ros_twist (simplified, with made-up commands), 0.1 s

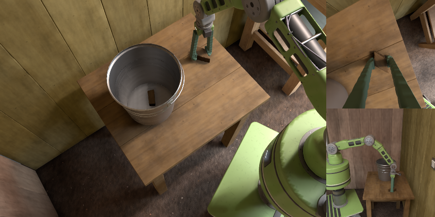R 647 -336 768, 0 0 -100, -66 -75 0, 48. Camera 336 409 1997, 24 -31 -92, -86 -51 -5

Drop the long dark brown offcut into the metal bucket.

twist: {linear: {x: 0.003, y: 0.010, z: 0.069}, angular: {x: 0.00, y: 0.00, z: 0.00}}
gripper: {position: 0.039}
